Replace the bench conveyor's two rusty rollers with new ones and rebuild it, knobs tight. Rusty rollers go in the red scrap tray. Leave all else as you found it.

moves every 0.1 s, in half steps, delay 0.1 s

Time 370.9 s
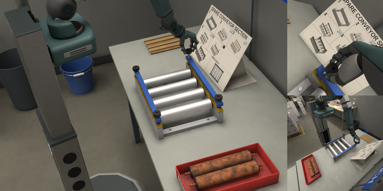C538 R521769681500600500584500554027t516525624i524567625m506567625e469637642

R500516500
R500512500
R500508500
hold
hold
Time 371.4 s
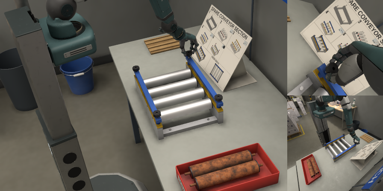C538 R521773681500600500584500554027t515525624i524566625m506568625e469639643

hold
R500506500
R500510500t501515496i498493498m500492497
R500508500t500505499i499497499m500497499
Rt500499500i500501500m500501500
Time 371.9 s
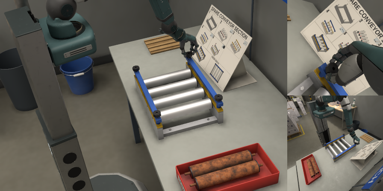C538 R521774681500600500584500554027t515525624i524567625m506568625e470641643

Rt500497500i501503500m500503500
Rt500496500i500505500m500505500
Rt500491500i500511500m500510500
Rt500493500i499509500m500508500
Rt500496500i500505500m500505500
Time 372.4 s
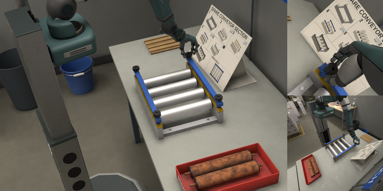C538 R521774681500600500584500554045t515517624i524577625m506577625e470641643

hold
hold
R503500503t500495500i500505500m500505500
R513500523500498500500
R525498542500496500500
R524500540500496500500
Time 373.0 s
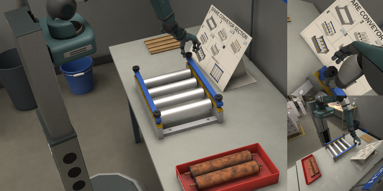C538 R524774686500600500583500556060t514507624i524582625m506582625e469643644

R523498531t501503500
R528498521t501508500
R534500510t498511500
R533500497500502500500t494512500
R529500484500504500500t491510500
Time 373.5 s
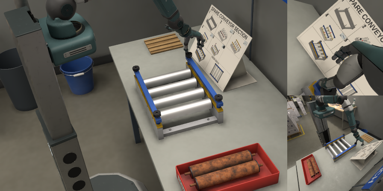C538 R530774690499600500583500555059t526509624i524583625m506583625e470647644

R521500472501504499500t489508500
R508502468500504500500t487501500
R494502470500502500500t490496500
R482502475t492493500
R475500485t497493500
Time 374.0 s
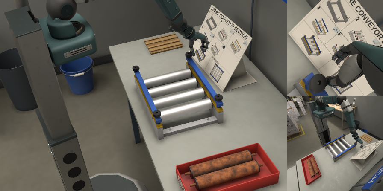C538 R532774683500600500585500552049t509518624i524583625m506583625e472645641

R471500492t501492501
R470502503500496500500t504491501
R471502513t506492501
R481500523500496500500t509494501
R492500532500494500500t511498501
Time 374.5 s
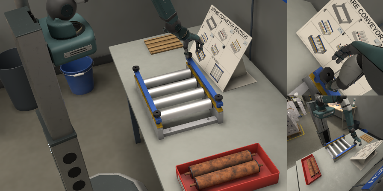C538 R525774684500600500584500555062t507505624i524583625m506583625e470643643

R505500531t511503501
R515500527t509507500
R525498521t506510500
R532498511t502511500
R533498497500504500500t498511500
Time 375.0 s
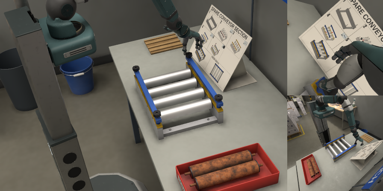C538 R528774690500600500583500556062t524505624i524583625m506583625e469646645

R530500483500506500500t495510500
R521502472t491506500
R510502469500504500500t491500500
R494502470501504499500t489495500
R483502472t490492500
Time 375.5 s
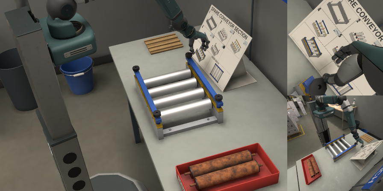C538 R533774684500600501585500552046t518522623i524583625m506583625e471646642

R472504482t492489500
R468504492499498501500t496487501
R469502505499496501500t501487501
R471502513500496500500t505489501
R483500511t508493501
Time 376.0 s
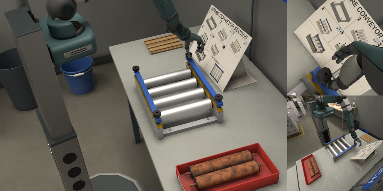C538 R526774683500600500584500554060t506507624i524583625m506583625e470643643

R494500505500498500500t510497501
Rt509501501
Rt507503500
Rt504505500
Rt502506500
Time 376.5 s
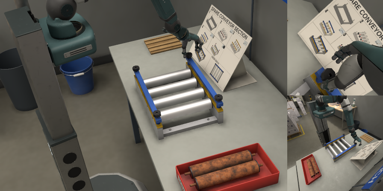C538 R525774684500600500584500555063t517505624i524583625m506583625e470643643

R500500508t501507500
R498500521500498500500t501507500
R502500528500496500500t501509500
R512500530t501510500
R522498523t499511500
R529498514t497512500
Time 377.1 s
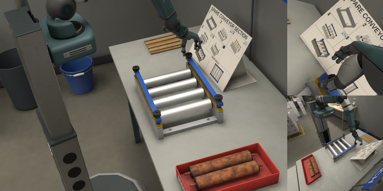C538 R526775689500600500583500556061t520506624i524583625m506583625e469646645

R531500501t495511500
R530500488500504500500t492508500
R522502477500506500500t491502500
R514502471t492498500
R501502472500504500500t494495500
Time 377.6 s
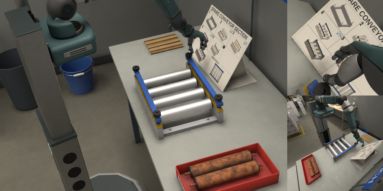C538 R533774687500600500585500553048t515520624i524583625m506583625e471647642

R490500474t497493500
R478502477t498491500
R474502486t501491500
R470502498500498500500t503490500
R470500509500496500500t506490500
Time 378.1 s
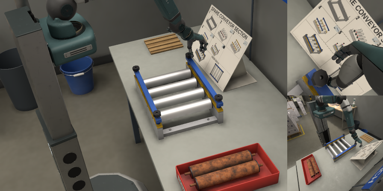C538 R529775682500600500585500552053t507515624i524583625m506583625e471644642

R475500520500494500500t510492501
R486500529500494500500t511497501
R499500531500496500500t511502501
R510500529t509506501
R520500525t506508500
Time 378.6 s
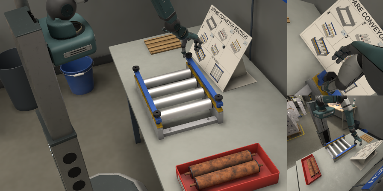C538 R525775688500600500583500556066t517502624i524583625m506583625e469645645

R528500515t502510500
R531498504t498511500
R530498491501504499500t496510500
R526500478500506500500t494507500
R515502469500506500500t492503500
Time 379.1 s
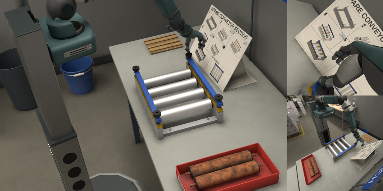C538 R532775689500600501584500554053t526515624i524583625m506583625e471648643

R501502469t490498501
R488502470500502500500t488494501
R477504478t489490501
R469504488500498500500t493487500
R468504497500496500500t498486500
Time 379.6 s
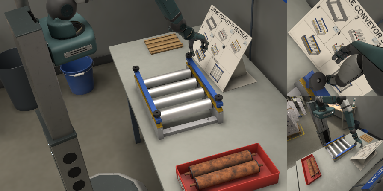C538 R531775682500600501586500552048t510519624i524583625m506583625e471645641

R470502509500496500500t503488500
R475500520500494500500t506491501
R485500528500494500500t509495501
R498500530500496500500t510500501
R509500530500498500500t510504501
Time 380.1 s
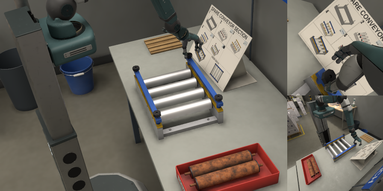C538 R525775686500600500583500556066t509501624i524583625m506583625e469644644

R520500525t508508501
R529500517t505511501
R527498508t501513500
Rt496515500
R508500500t494512500
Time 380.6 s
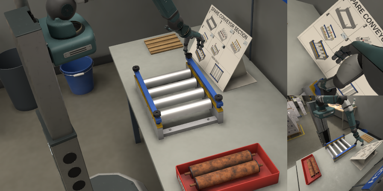C538 R529775690500600500583500556062t525506624i524583625m506583625e469647645

R504500499500500500500t492509500
Rt491506500
Rt490501499
R500502500t490498500
R503502497500500500500t490496500
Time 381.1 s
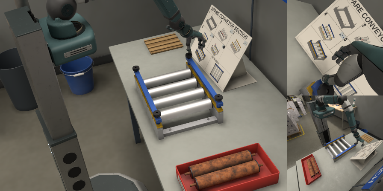C538 R530775690500600500583500556049t519519624i524583625m506583625e470648645

R506502495500502500500t492494500
R509502492t493492500
R507502490t494490500
R506502492500502500500t495489500
R505502490t496488500
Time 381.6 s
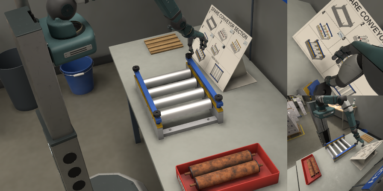C538 R532775689500600500584500555050t513518624i524583625m506583625e470648643

R502502487t497488500
R498502486500502500500t499487499
R498502486t500487499
R496502487t502487499
R495502486t503486500
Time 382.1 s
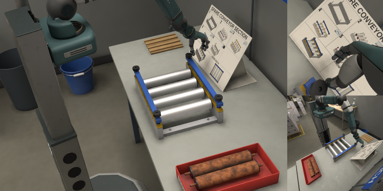C538 R534775686500600500585500553054t510514623i524583625m506583625e471648642

R492502486500502500500t504487500
R491502487t505487500
R488504487t507487500
R500500503500500500500t508488500
Rt509488500
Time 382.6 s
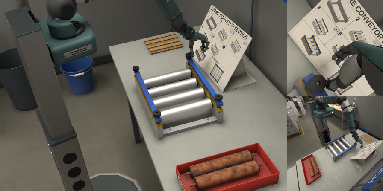C538 R533775684501600500585499552057t510510624i524583625m506583625e471647642

R500502503t510491500
Rt512494500
Rt513495501
Rt515496501
R496500498t516497501
R496494498t517498500
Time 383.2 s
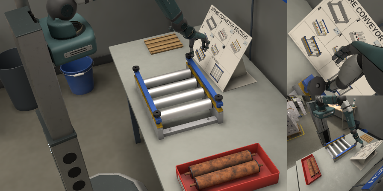C538 R534775685501600500585499553061t508506624i524583625m506583625e471647642

R496484498t519499500
R499472499t520499500
R499468499t521498500
Rt517498500
Rt494502500
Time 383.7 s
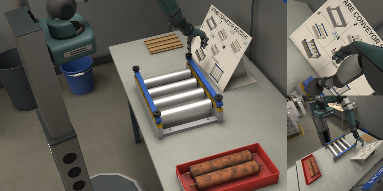C538 R532770686501600500585499553061t528507624i524583625m506583625e471642642

R506500495t488503500
R504500496t489503500
Rt494502500
hold
R497500497499496499500t499501500
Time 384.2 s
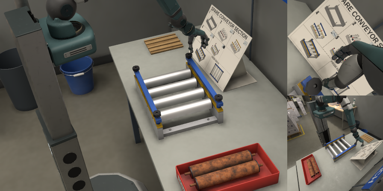C538 R533770685500600500585499553058t515510624i524583625m506583625e471643641

R492500497496492496500t500502500i500499500m500499500
R485500498493484493500t500504500i499498500m500498500
R477500499488478490500t500502500i500499500
R473500498486474488500t500504500i500498500m500498500
R472502496485472487500t499500500i500500501m501500500
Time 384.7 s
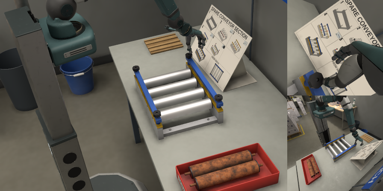C538 R529770684509599493575498566053t515513624i524581625m506581625e470640643

R473502495485472484500i500499500m500499500
R473502495485472484500t500499500
R473502495485472487500t500501500i500499500m500499500
R473502495486476488500t500502500i500498500m500498500
R480506496490482490500t500505500
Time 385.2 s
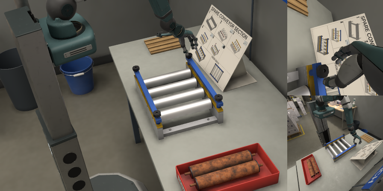C538 R522770682526595484555499583051t515514624i524580626m506580625e468638645

R487512498493486493500t500502500i500498500m500498500
R493522498496492496500t501508499i500496499m500496499
R496530498t500501500i500498500m500498500
R500522500t500507499i500496500m500496499
R500508500t500497500i500500501m500500501
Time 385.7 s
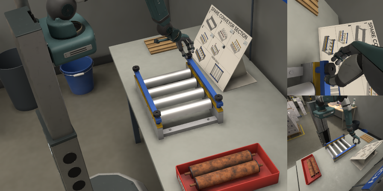C538 R521775681530594483550500587042t515520624i524576625m506576625e468642646

Ri500501500m500501500
Rt500501501i500497500m500497501
Rt500511501i500487500m500488500
Rt500511500i500488500
Rt500512500i500487500m500487500
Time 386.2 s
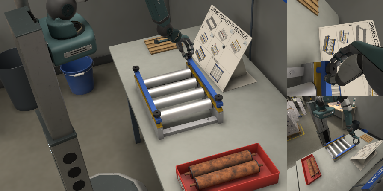C538 R521776681530594483550500587030t515524625i524569626m506568626e468642646

Rt501511497i499495498m500496498
Rt502526491i498488496m499490495
Rt504540482i497482492m499484490
R501500499500504503500i497481493m499482491
R503498500503508506500t505539482i496478492m499479491
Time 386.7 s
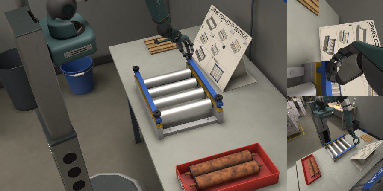C538 R520776681529594483551500586026t515527624i525567625m506568625e468643646

R503496500508514509500t505539483i496479493
R504496499509522513500
R506496497512526516500
R506498497514528517500
R506498497515530516500
